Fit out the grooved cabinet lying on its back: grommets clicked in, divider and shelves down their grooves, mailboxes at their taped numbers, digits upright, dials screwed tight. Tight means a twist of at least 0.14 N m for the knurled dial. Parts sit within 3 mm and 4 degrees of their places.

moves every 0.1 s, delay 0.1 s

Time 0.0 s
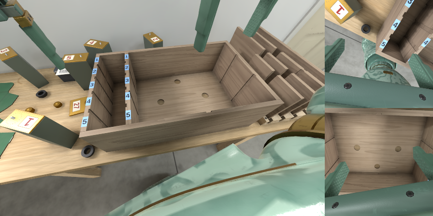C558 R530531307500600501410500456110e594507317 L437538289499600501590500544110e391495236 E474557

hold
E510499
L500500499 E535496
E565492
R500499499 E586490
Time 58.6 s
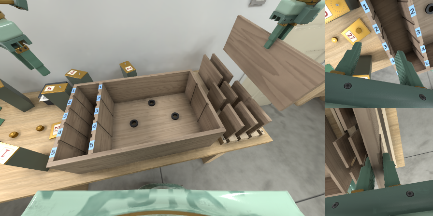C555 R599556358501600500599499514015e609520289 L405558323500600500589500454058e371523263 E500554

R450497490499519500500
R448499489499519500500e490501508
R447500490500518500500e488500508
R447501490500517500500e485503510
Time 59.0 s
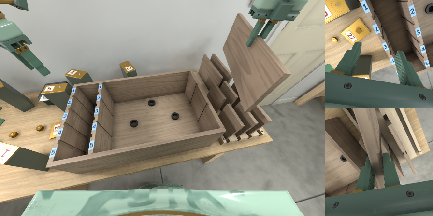C555 R578555355501600500599499484015e606521292 L405558323500600500589500454058e371523263 E500554

R448501490499517500500e480504514
R448501490499518500500e479503513
R448501490499518500500e476502513
R448500490500517500500e473499513
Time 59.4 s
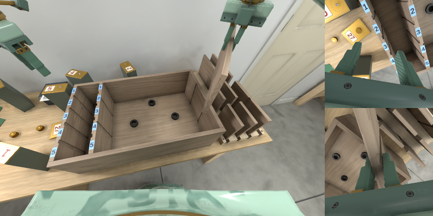C555 R556556351501600500590499456015e598523297 L405558323500600500589500454058e371523263 E500554

R448500489500518500500e472501512
R448501490500518500500e468503513
R448501491499517500500e466502511
R447501490499517500500e462497510
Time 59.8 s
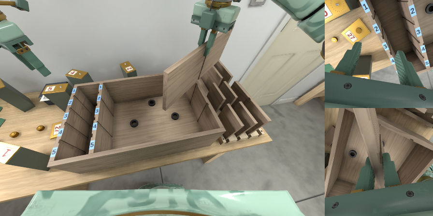C555 R533558348501600500574499433015e586524303 L405559324500600500589500454058e371523263 E500554

R447501490500518500500e461499508
R448500490500518499500
R448501490500518499500
R448501491500518500500e457499501
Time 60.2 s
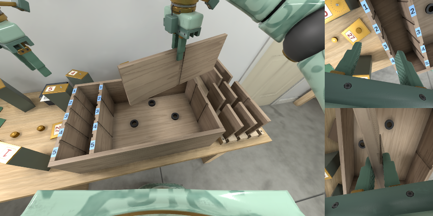C555 R511559344500600499552499414015e569525307 L405559324501600500589500454058e371523263 E500554

R451501491500517500500e459497498
R458500492500514499500
R468500493500510499500
R479499496500507500500
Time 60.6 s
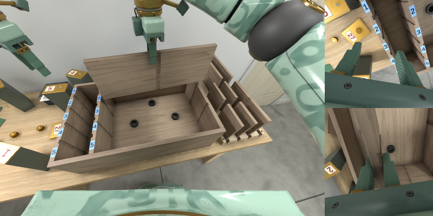C555 R488560340500600499526499403015e548524306 L405558324500600500589500454058e371523263 E500554

R488499498500504500500
R496498499
hold
hold
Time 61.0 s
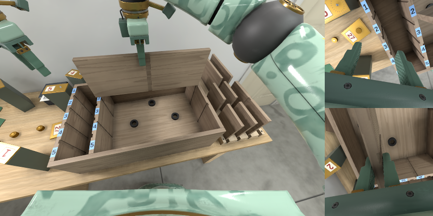C555 R484561339500600499521499402015e545524305 L405559324501600500589500454058e371523263 E500554

hold
R500503501502500498500
R500508503503500497500
R500509502
R500507501
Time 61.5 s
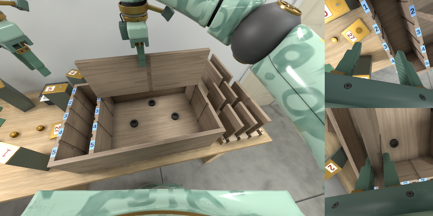C555 R484563340502600502521501402015e544526305 L405559324501600500589500454058e371523263 E500554

R501507500500500499500
R501506499
R500503498
hold
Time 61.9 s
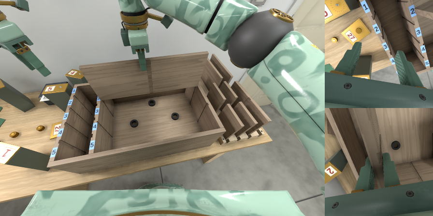C555 R484567341503600502521501402015e544528305 L405559324501600500589500454058e371523263 E500554

hold
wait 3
R501497498
hold
hold
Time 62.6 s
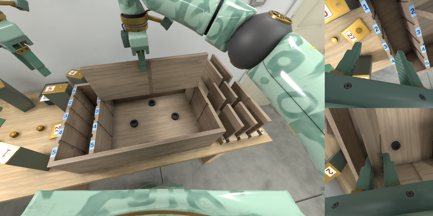C555 R484567341503600502521501402015e544528306 L405559324501600500589500454058e371523263 E500554

hold
R501513498
R501528498
R501538499e505523502
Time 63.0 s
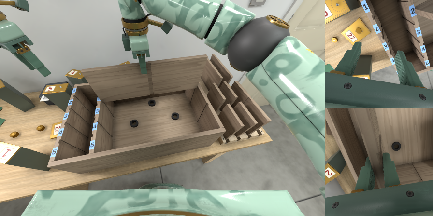C555 R484572341503600503521502402015e545530306 L405559324501600500589500454058e371523263 E500554

R501540499e503524501
R500541499e502525499
R501540499500501499500e501526498
R501537499e501524497
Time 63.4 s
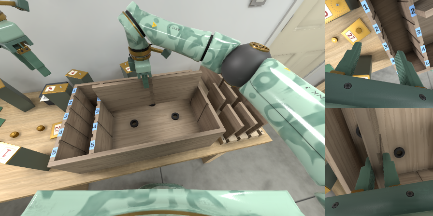C555 R484590341503600502521501402015e547541307 L405559324501600500589500454058e371523263 E500554

R501533499e500521497
R501524499e500515497
R501515499e500508498
R500511499e500505498
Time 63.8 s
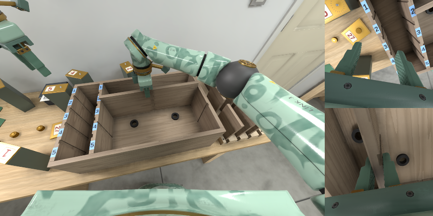C555 R484603340503600502521501402015e546550306 L405559324501600500589500454058e371523263 E500554

R500508499e499502499
R500504499
hold
hold
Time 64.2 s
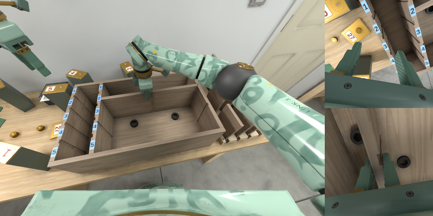C555 R484606341503600502521502402015e546552306 L405559324501600500589500454058e371523263 E500554

R501503499500501500525
hold
hold
hold
hold
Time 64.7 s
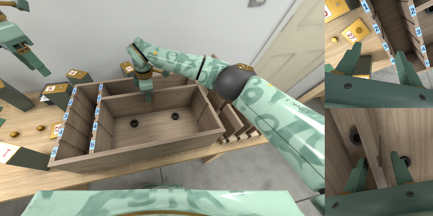C555 R484607340503600502521501402040e547553305 L405559324501600500589500454058e371523263 E500554

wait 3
R499499500
hold
R500500500
hold
